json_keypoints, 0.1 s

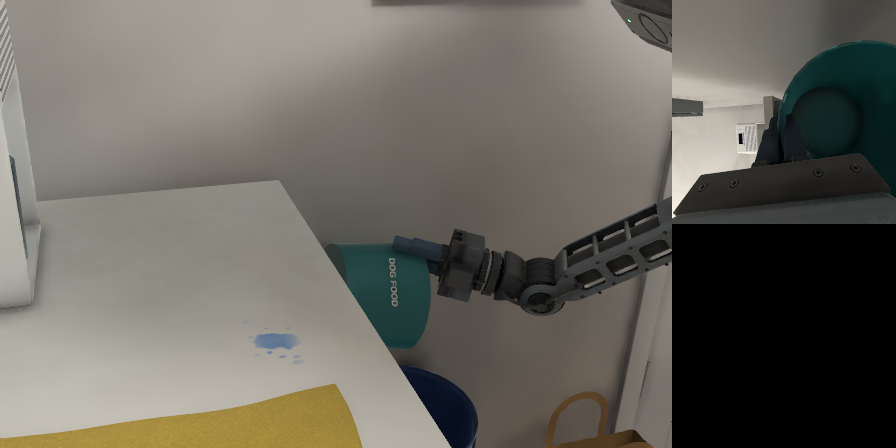R 848 -248 698, 93 32 19, 19 4 -98, 9. Camera 438 743 1219, 42 -81 -41, -88 -47 2
{"arm": {"points": [736.6, -287.3, 674.4, 844.8, -248.9, 712.1, 850.5, -247.9, 683.3]}}

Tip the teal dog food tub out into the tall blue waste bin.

{"arm": {"points": [743.0, -278.3, 728.3, 854.3, -236.2, 746.5, 856.5, -238.1, 726.8]}}
